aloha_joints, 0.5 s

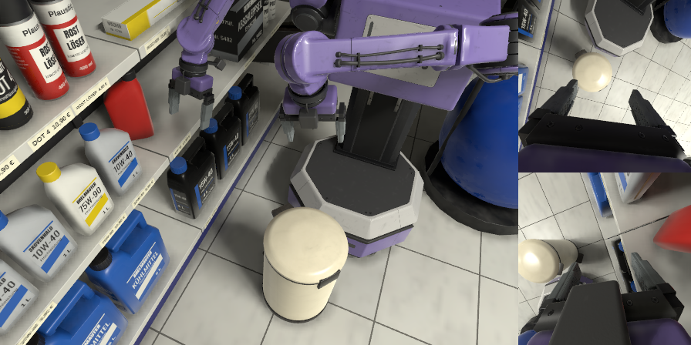R joints 158 1 -40 129 58 -29 -65, 385 -463 665, 29 -8 -95, -16 -99 3, 94. L joints 118 -13 72 59 94 122 -144, 425 -115 773, -24 14 -96, -19 96 19, 94. Torso joints 446. Camera 969 -9 1292, -59 -25 -77, -40 92 1
[2.064, -0.235, 1.254, 1.023, 1.635, 2.129, -2.505, 1.00, 2.765, 0.025, -0.698, 2.253, 1.006, -0.500, -1.135, 1.00, 0.446]

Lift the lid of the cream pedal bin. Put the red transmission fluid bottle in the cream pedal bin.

[1.719, -0.228, 1.289, 1.049, 1.676, 1.788, -2.011, 1.00, 2.819, 0.393, -0.486, 2.238, 1.010, 0.402, -1.315, 1.00, 0.446]
